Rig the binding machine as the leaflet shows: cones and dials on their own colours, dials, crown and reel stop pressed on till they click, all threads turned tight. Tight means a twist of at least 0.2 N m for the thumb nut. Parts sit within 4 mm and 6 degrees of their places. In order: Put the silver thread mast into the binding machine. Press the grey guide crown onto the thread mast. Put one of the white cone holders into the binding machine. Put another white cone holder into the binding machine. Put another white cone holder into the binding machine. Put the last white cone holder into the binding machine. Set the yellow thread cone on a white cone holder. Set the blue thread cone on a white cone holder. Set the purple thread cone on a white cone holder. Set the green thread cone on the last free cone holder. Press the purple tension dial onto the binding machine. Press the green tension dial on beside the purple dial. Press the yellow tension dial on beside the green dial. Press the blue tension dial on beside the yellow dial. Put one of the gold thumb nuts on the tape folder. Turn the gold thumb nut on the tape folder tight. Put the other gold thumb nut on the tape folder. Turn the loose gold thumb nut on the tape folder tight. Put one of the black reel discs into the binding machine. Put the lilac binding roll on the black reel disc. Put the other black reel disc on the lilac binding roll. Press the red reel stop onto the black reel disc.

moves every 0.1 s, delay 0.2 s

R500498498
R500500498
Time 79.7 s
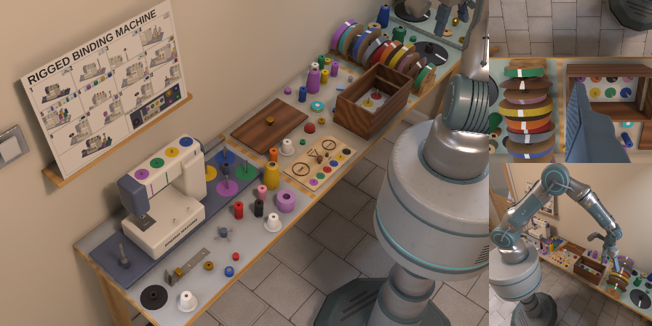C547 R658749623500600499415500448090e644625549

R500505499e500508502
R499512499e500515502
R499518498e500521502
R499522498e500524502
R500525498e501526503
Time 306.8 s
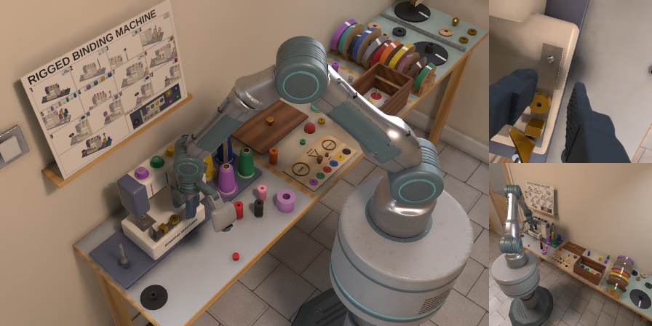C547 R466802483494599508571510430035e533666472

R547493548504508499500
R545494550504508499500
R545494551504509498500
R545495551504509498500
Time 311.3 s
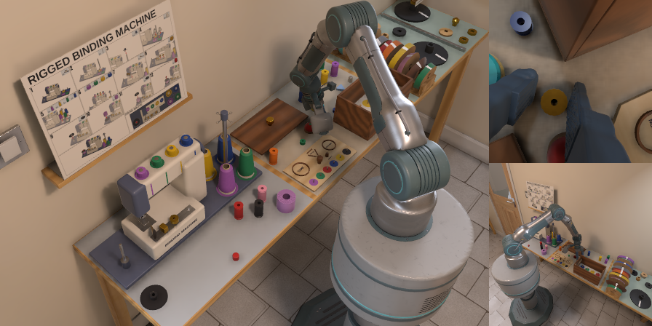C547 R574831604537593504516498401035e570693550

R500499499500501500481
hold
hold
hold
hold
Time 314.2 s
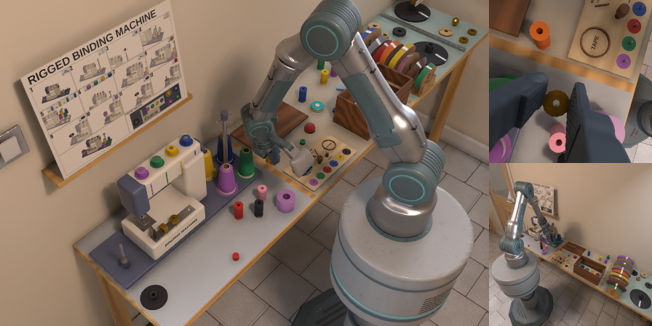C547 R523804532524592530579499438025e547659496

R449494454499485501500
R447496455499485501500
R445497457499486501500
R443499460499486500500
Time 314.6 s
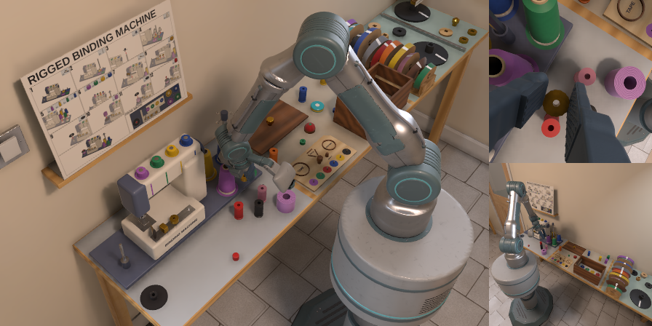C547 R500801511517592534591499459025e540661478

R442500464500487501500
R443502472500489501500
R448504481499492501500
R462504490499495500500
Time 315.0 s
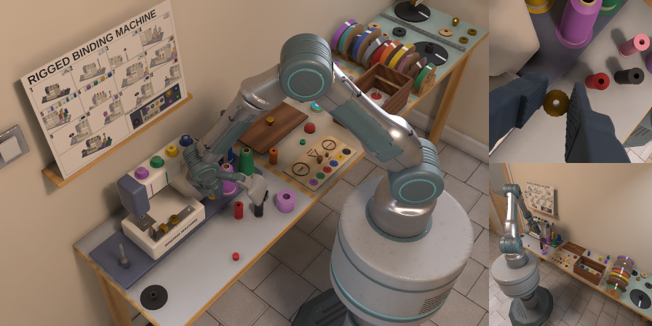C547 R479801497511592536597499474025e533666471

R476503496500497501500
R489501499500498501500
hold
hold
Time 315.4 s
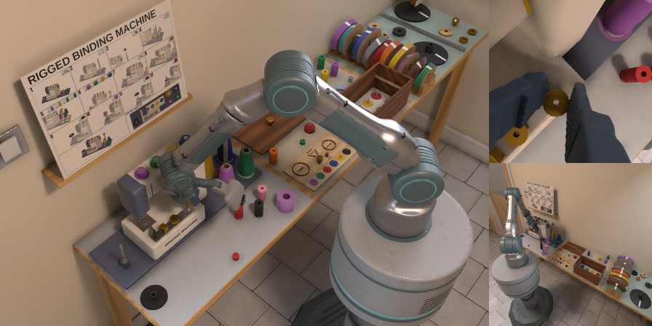C547 R465803493509593537598498481025e526674468

hold
R501498500
hold
R502498501
hold
R502498500
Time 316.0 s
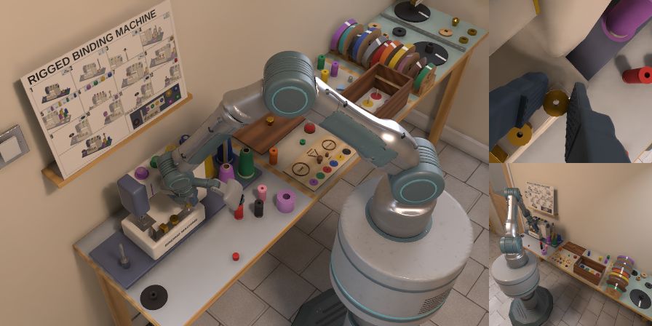C547 R465803494509593536598498481025e525674468

hold
hold
R501503500501499502500
R500508500501499503500
R501512499500499503500
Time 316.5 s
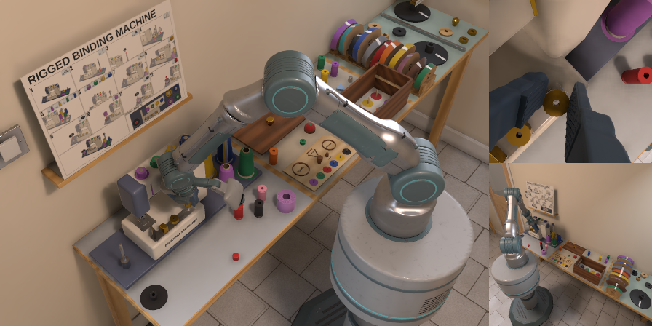C547 R465803494509593536598498481025e525674468

R501510499
R501506500
hold
hold
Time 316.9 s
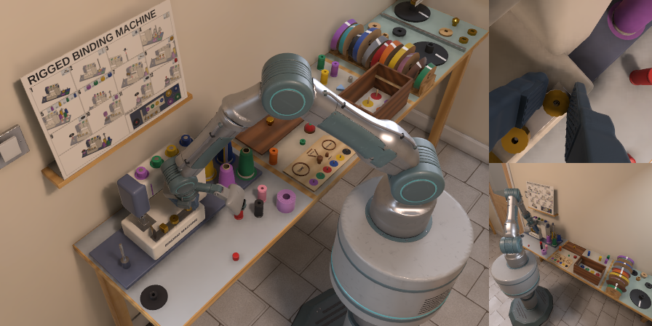C547 R465808494505593537598501482025e524675468

hold
R501499500500500500511
hold
hold
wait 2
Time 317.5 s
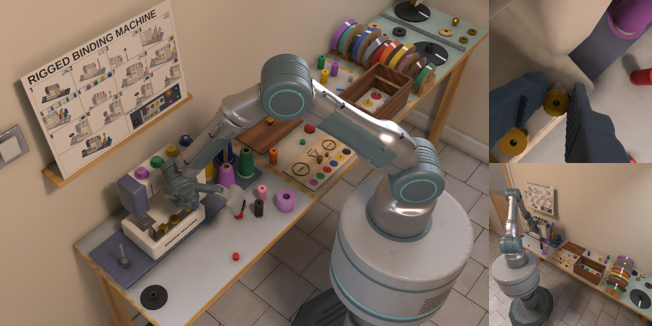C547 R465809494506593537598501482027e523676468

hold
R502494498500501501500
R504488495500502501500
R506485492497508504497
R507488490492518508500
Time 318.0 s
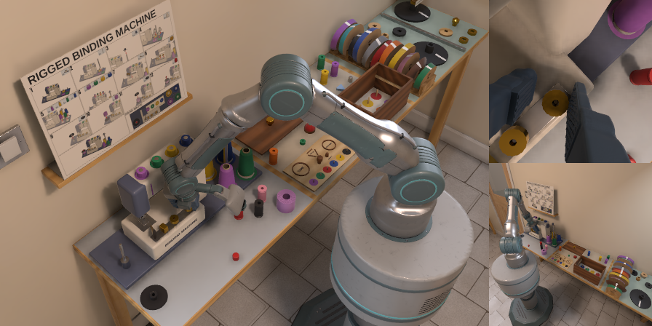C547 R465808494506593537598501482036e524676468

R505497492488526511500
R501509496486529510500
R498515499487525508500
R497514501490518505500
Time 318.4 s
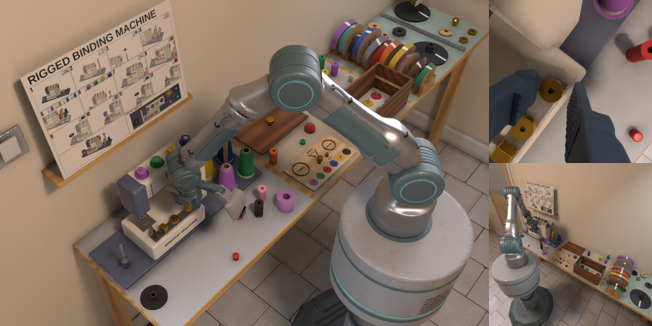C547 R467805490503597525589509455033e528671471

R498508500494510503500
hold
hold
hold
